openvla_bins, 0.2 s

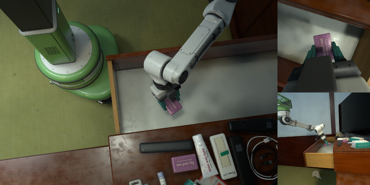R 120 35 1061, 26 55 79, -82 56 -13, 53. Camera 2055, 0 -22 -97

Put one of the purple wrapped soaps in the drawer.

128 136 163 128 129 130 119
